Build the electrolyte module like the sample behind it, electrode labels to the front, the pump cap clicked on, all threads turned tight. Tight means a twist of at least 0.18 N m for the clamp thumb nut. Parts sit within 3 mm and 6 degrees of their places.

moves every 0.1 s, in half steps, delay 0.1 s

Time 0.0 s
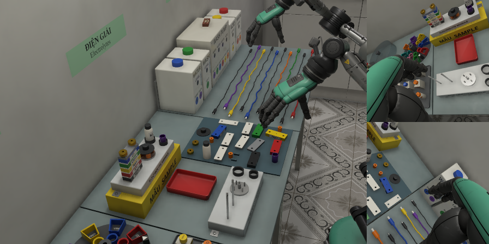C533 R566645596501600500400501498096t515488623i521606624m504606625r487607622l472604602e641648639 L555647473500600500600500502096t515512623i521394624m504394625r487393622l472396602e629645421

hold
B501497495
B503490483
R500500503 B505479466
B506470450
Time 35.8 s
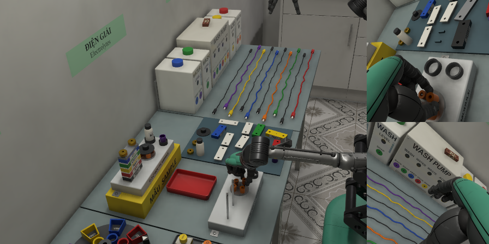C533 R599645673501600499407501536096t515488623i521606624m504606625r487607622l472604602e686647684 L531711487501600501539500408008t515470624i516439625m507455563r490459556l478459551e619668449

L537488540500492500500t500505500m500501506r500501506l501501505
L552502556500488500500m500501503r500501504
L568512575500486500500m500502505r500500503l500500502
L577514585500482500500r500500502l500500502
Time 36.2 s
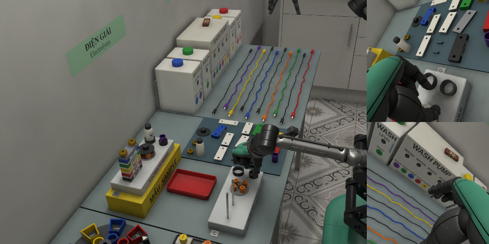C533 R599645673501600499407501536096t515488623i521606624m504606625r487607622l472604602e686647685 L537709494501600501544500410017t515475624i515431625m507456568r490460561l478460556e624668446

L580518591500482500500m499500505r500500502
L578518590500482500500m499500502r500500502
L571516580500486500500m500500502r500500502l501500502
L560512565500488500500m500500501r500500502
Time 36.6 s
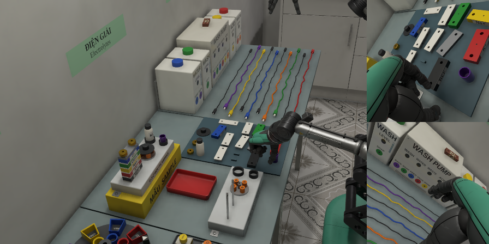C533 R599645673501600499407501536096t515488623i521606624m504606625r487607622l472604602e686647685 L555713515500600500557500418017t515476624i515430625m506457573r490460564l478461558e633666442

L543508548501490498500r500500502
L528504532501492498500l500500501
L514502515
L506502505
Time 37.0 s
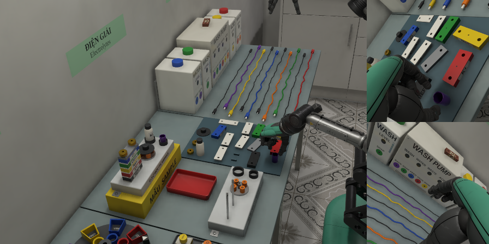C533 R599645673501600499407501536096t515488623i521606624m504606625r487607622l472604602e686647685 L562714523500600500562500421017t515476624i515430625m506457574r490460566l479461559e633665442

hold
hold
L497502497
L494508498
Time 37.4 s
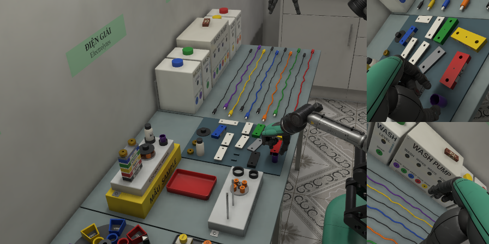C533 R599645673501600499407501536096t515488623i521606624m504606625r487607622l472604602e686647685 L563715524501600500562500421017t515476624i515430625m506457574r490460566l478461560e633665442

L495520496
L498530499
L500526500
L500516500
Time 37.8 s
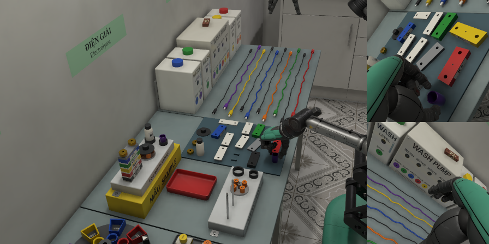C533 R599645673501600499407501536096t515488623i521606624m504606625r487607622l472604602e686647685 L562719524501600500562500421017t515476624i515430625m506457574r490460566l478461560e633666442

hold
hold
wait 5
Lt500496500i500505500
hold
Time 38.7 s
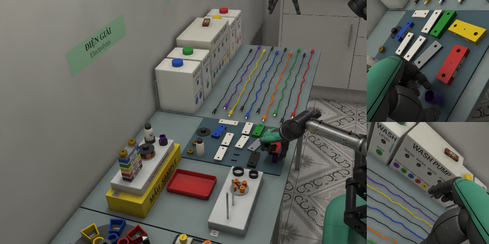C533 R599645673501600499407501536096t515488623i521606624m504606625r487607622l472604602e686647684 L562721524501600500562500421017t515476624i515430625m506457574r490460566l478461560e633666442

Li500505500
Lt500497500i500505500
Lt500497500i500505500
hold
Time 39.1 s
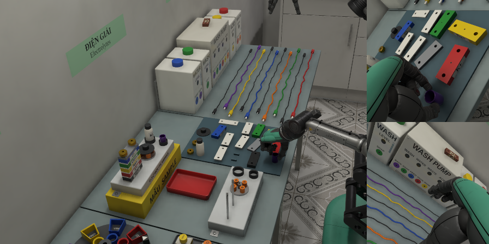C533 R599645673501600499407501536096t515488623i521606624m504606625r487607622l472604602e686647684 L562721524501600500562500421010t515471624i515436626m506457574r490460566l478461560e633666442

Lt500499500i500503499
Lt500494499i501507498m500500499r500500499l500500499
Lt501490497i502511496m500500497r500500497l501500497
Lt501489497
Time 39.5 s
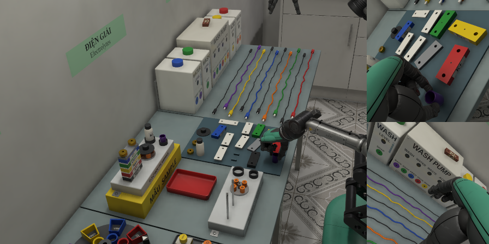C533 R599645673501600499407501536096t515488623i521606624m504606625r487607622l472604602e686647684 L562720524501600500562500421009t515471624i515438625m506457574r490460566l478461559e633666442

L498490499t501488497i502511497m500500497r500500497l501499497
L492474493500496500500m500500497r500500497l501500498
L482462481500488500500m500500497l500500498
L468460464500478500500m500500497r500500497l500500498
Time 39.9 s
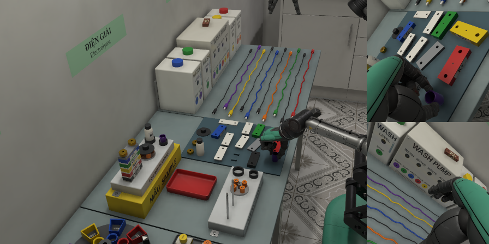C533 R599645673501600499407501536096t515488623i521606624m504606625r487607622l472604602e686647684 L561718523500600500562500422008t515470624i516439625m506456570r490460562l479460556e633666442

L449460445500468500500e503506497
L431458427500456500500m500500497r500499497l500499498
L427466423500452500500
L433482428500456500500m500500497r500499498l500499498
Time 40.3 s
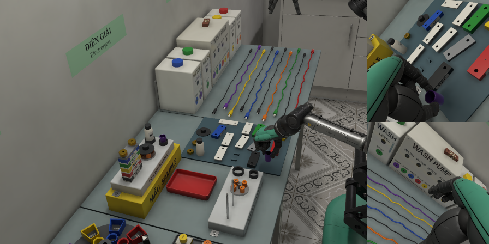C533 R599645673501600499407501536096t515488623i521606624m504606625r487607622l472604602e686647685 L552710513501600501578500437008t515470624i516438626m506456567r490460559l479460554e634666442

L446494443499464502500
L462502459499474502500
L477504475499486502500t502489497m500499498r499499499l500499499
hold
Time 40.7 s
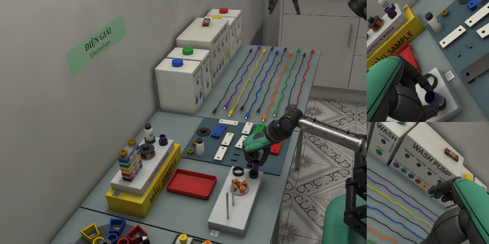C533 R599645673501600499407501536096t515488623i521606624m504606625r487607622l472604602e686647685 L540708500500600501592500460008t515470624i516438626m506456564r490459557l478459552e632666443

hold
Lr500499499
L500500500
hold
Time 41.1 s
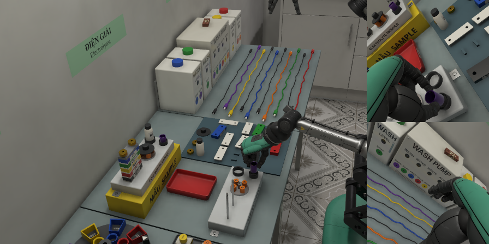C533 R599645673501600499407501536096t515488623i521606624m504606625r487607622l472604602e686647685 L539708499500600500592500462008t516470624i516438626m506455562r490458556l478458551e632666443

L500502500499498502500
L502506501
L502508501
L500510500
L500510500
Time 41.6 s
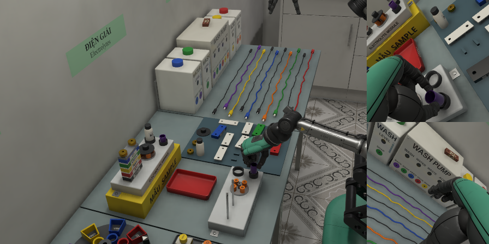C533 R599645673501600499407501536096t515488623i521606624m504606625r487607622l472604602e686647685 L539709499499600500593500463008t516470624i516438626m506455562r490457556l478458551e632666443

L500510500
L500510500
L500510500
L500510500
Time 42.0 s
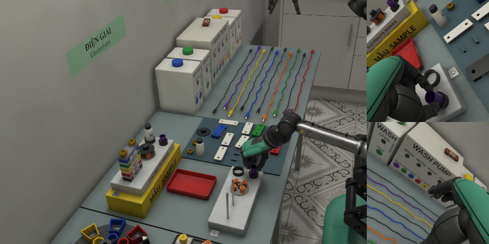C533 R599645673501600499407501536096t515488623i521606624m504606625r487607622l472604602e686647685 L539711499499600500593501463008t516470624i516438626m506455562r490457556l478458551e632666443

L500508500
hold
hold
hold
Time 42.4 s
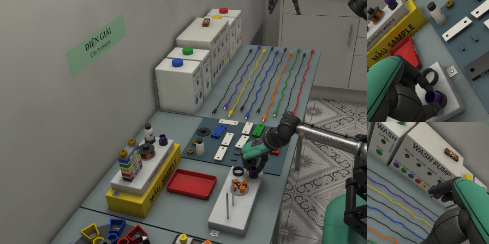C533 R599645673501600499407501536096t515488623i521606624m504606625r487607622l472604602e686647685 L539713499499600500593501463008t516470624i516438626m506455562r490457556l478458551e632666443

Lt501494499i501506499
L500496500t499500500i500501500
Lt500501500i500499500
L500494500t500502500i500499500
L499480502i500498500
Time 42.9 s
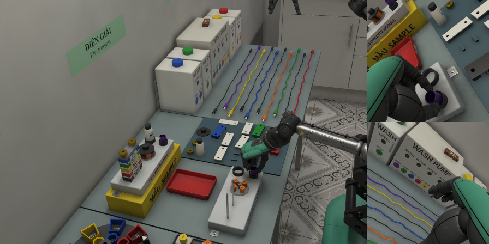C533 R599645673501600499407501536096t515488623i521606624m504606625r487607622l472604602e686647685 L539713499499600500593501463010t515472624i516437626m506455562r490457556l478458551e632666443

L495464506t501503500i500497500
L484460518t500505500i499494500m500501504r500500503l501502502
L471468530t499503500m500501506r500501504l500501503
L450480552t499501500m500500506r500502507l501502506
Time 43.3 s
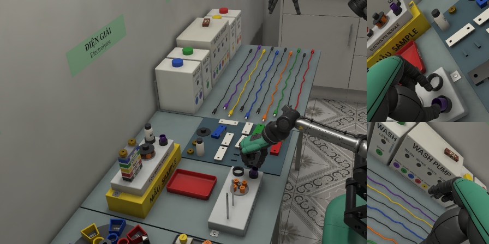C533 R599645673501600499407501536096t515488623i521606624m504606625r487607622l472604602e686647684 L537706501499600500593501463016t516476624i516432626m506456564r490458557l478459552e627667445

L430490571i500499499m500500503l500501504
L415496588m500502504r500500504
L407496597500500500500m500501504r500500502l500500502
L405496600500500500500r500500502e402508598
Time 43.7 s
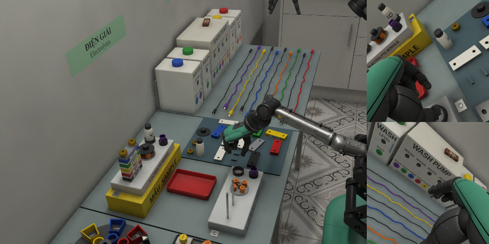C533 R599645673501600499407501536096t515488623i521606624m504606625r487607622l472604602e686647685 L524704513500600500593500463017t515476624i515431625m506457569r490459563l478460557e613669453

L407498597m500500502e411498605
L417500587m500499502r500500502l501500501
L429504573
L447504555
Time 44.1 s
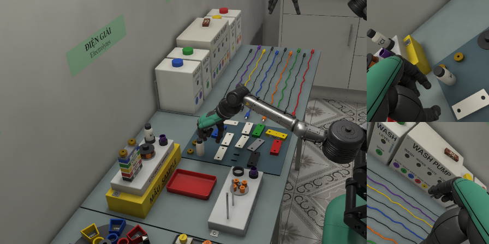C533 R599645673501600499407501536096t515488623i521606624m504606625r487607622l472604602e686648685 L505704533501600500593499462017t515476624i515430625m507458573r490459565l478460558e594670474

L464504535l500501501
L481504515
hold
L500500500500500500500
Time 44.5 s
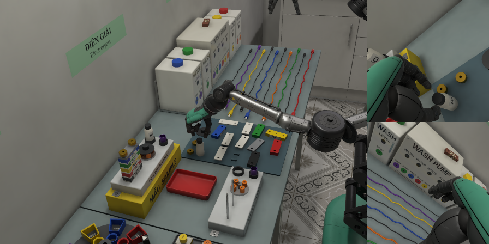C533 R599645673501600499407501536096t515488623i521606624m504606625r487607622l472604602e686647685 L497705541500600500593499463017t515476624i515430625m507457574r490459566l479461559e589670486

L501500498
hold
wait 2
L500512500
L500526500
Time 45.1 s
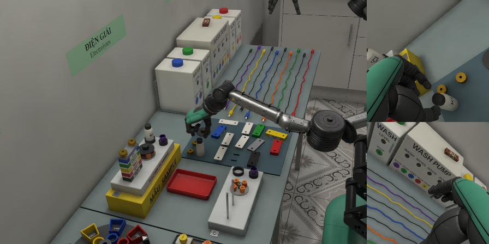C533 R599645673501600499407501536096t515488623i521606624m504606625r487607622l472604602e686647685 L497705541500600500593500462017t515476624i515430625m507457574r490459566l478461560e589670486

L500530500
L500524500
hold
L501504498
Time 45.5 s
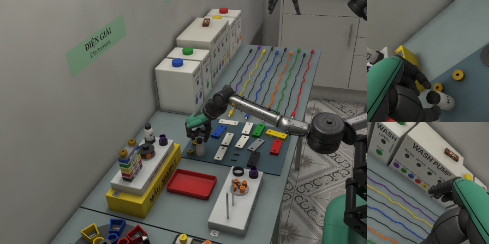C533 R599645673501600499407501536096t515488623i521606624m504606625r487607622l472604602e686648685 L497711541501600500593499462017t515476624i515430625m507457574r490459566l478461560e589672485

hold
hold
Lt500497500i500501500
Lt500495500i500507500
Lt500495500i500509500
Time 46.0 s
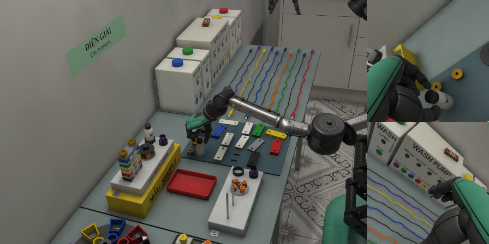C533 R599645673501600499407501536096t515488623i521606624m504606625r487607622l472604602e686648685 L497711541500600500593499462017t515475624i515430625m507457574r490459566l478461560e589673485

Lt500495500i500504500
Lt500496500i500504500
Lt500498499i500503499
Lt501493498i501509498m500500498r500500498l500499498
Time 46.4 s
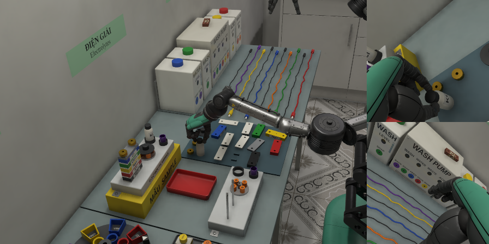C533 R599645673501600499407501536096t515488623i521606624m504606625r487607622l472604602e686648685 L497711541500600500593499462009t515471625i515436625m507457574r490459566l478461560e589672485

Lt501488496i502513496m500500497r500500497l501500497
L500496500t501486496i502513496m500500497l501499497
L505482494t501486496i502514496m500500497r500500497l501499497
L512468486m500500497r500500497
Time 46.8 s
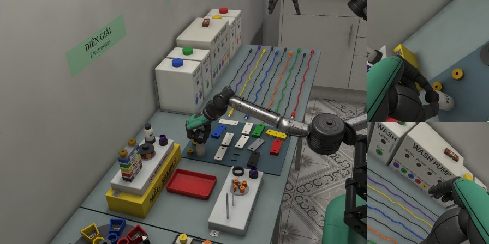C533 R599645673501600499407501536096t515488623i521606624m504606625r487607622l472604602e686648685 L497711541500600499593499462007t515470624i515438625m507456571r490459564l479461557e589672485

L525462469m500500497l500500498
L539464452m500500497r500500497l500500498e526484443
L557466428
L570468410m500500497r500499497l500499498
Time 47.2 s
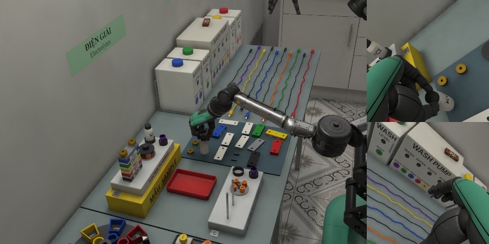C533 R599645673501600499407501536096t515488623i521606624m504606625r487607622l472604602e686647685 L501704535500600499593500463007t515470624i515439625m507456568r490459561l479460554e592670478

L578470401
L578470401m500500497r500499498l500499498
L572482411
L560496425
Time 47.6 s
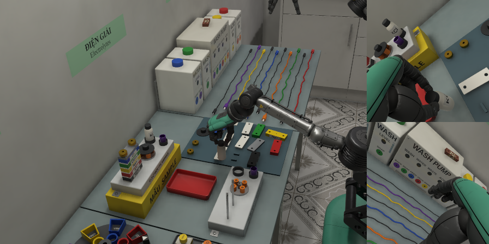C533 R599645673501600499407501536096t515488623i521606624m504606625r487607622l472604602e686647684 L518698514500600500593500463007t515470624i515439625m507456564r490458557l478459552e610668455

L543506447m500499499r499499499l500499499
L529508464
L514506481
hold
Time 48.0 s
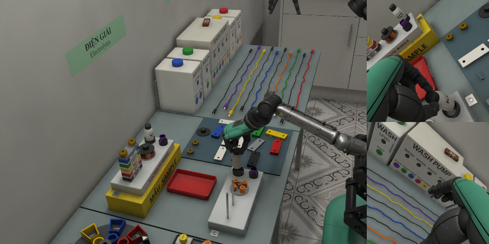C533 R599645673501600499407501536096t515488623i521606624m504606625r487607622l472604602e686647685 L526698505500600500593500463008t515470624i515439625m507455563r490458556l478458551e618668450

hold
hold
hold
L500500500503500500500
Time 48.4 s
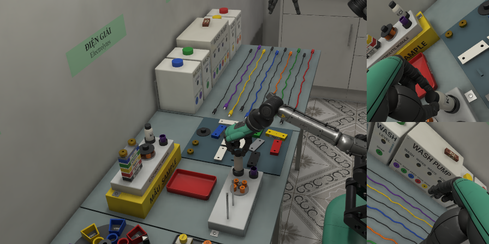C533 R599645673501600499407501536096t515488623i521606624m504606625r487607622l472604602e686647685 L527699504501600500593499463008t515470624i515439625m507455563r490458556l478458551e619668449

L500504500
L501508498502500501500
L501510498502500501500
L500510500
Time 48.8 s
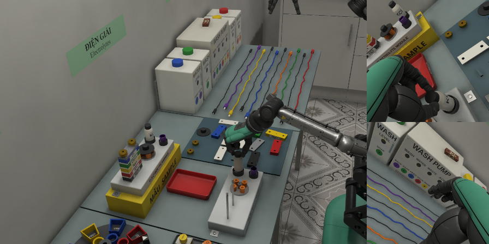C533 R599645673501600499407501536096t515488623i521606624m504606625r487607622l472604602e686647684 L527700504500600501593500462008t515470624i515439625m507455563r490458556l478458551e619668449

L500510500
L500510500
L501510498
L500510500
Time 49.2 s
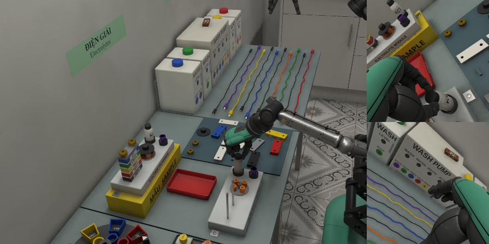C533 R599645673501600499407501536096t515488623i521606624m504606625r487607622l472604602e686647684 L527702504500600502593501463008t515470624i515439625m507455563r490458556l478458551e620668449

L500508500
L500506500
hold
hold
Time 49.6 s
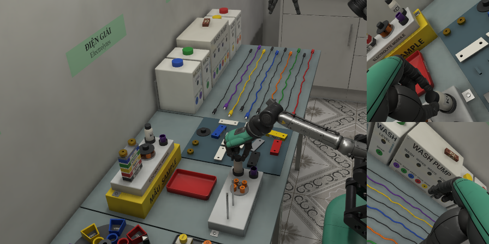C533 R599645673501600499407501536096t515488623i521606624m504606625r487607622l472604602e686647684 L527704503500600502593501463008t515470624i515439625m507455563r490458556l478458551e620668448

hold
L500498500t500493498i501507498
L500496500t500500499i500501500
Lt500501500i500499500
L500496500t500501500i500498500
L500490500t500502500i500498499
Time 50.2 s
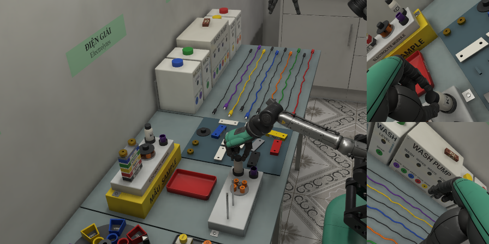C533 R599645673501600499407501536096t515488623i521606624m504606625r487607622l472604602e686647684 L527704503500600502593501463010t515472624i515437626m507455563r490458556l478458551e620668449

L500484500t500502500i500497500
L502474501t500505500i499494500m500501504r500500502l500502503
L503470500t500503500m500502507r500502506l500501503
L501478498i500497500m500502507l501502506
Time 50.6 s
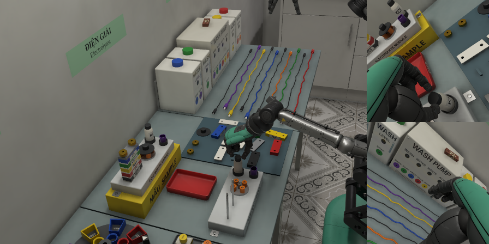C533 R599645673501600499407501536096t515488623i521606624m504606625r487607622l472604602e686647684 L527701504500600502593501463014t515474624i515434625m507456564r490458557l478458551e619668449

Lm499500505r500501503l501501504
L500498500m499499504r500500502l500500503
Lm499499503r500500502l500500502
Lm500500502r500501503
